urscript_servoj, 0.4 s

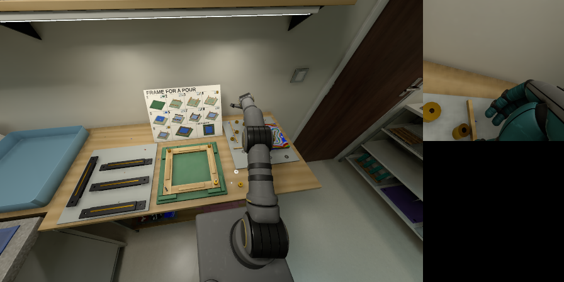R joints 10 58 -6 49 -21 44 46, 678 -179 74, 0 0 -100, 71 -71 0, 29, tips 12 19 105, 18 60 105, 3 60 105. Torso joints 585. Base. Head -9 49. Camera 18 146 655, 65 -10 -75, -15 -99 0
servoj([0.1667, 1.0065, -0.0960, 0.8513, -0.3747, 0.7718, 0.7949])
rq_move(163)
set_thumb([0.012, 0.019, 0.105])
set_index([0.018, 0.060, 0.105])
set_middle([0.003, 0.060, 0.105])
set_torso([0.585])
set_base([0.000, 0.000, 0.0000])
set_head([-0.1498, 0.8500])

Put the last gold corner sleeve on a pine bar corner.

servoj([0.1638, 1.0145, -0.1030, 0.8625, -0.3785, 0.7503, 0.8069])
rq_move(162)
set_index([0.018, 0.061, 0.105])
set_middle([0.004, 0.060, 0.105])
set_head([-0.1492, 0.8476])
